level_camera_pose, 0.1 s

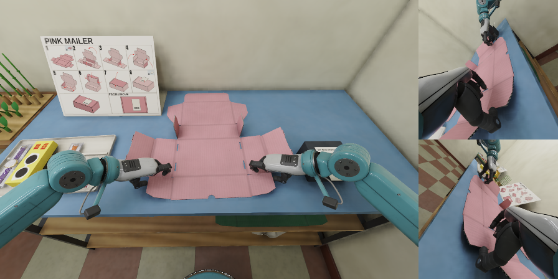R 173 483 260, -14 97 18, -91 -20 36, 31, tips 14 14 108, 16 77 108, 6 43 74. L -163 481 245, 14 97 19, -88 21 -42, 32, tips 14 -14 108, 16 -77 108, 6 -44 74. Base. Head 0 50. Camera 503, 0 76 64, 100 0 0
R543621315486597518409480536031t500500500i500500500m500500500 L459620311514597519412521458032t500500500i500500500m500500500 B500500500 E500500

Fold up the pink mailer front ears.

R541616315485597518409479536027t504504498i500499500 L462615311514597519412521457026t504495497
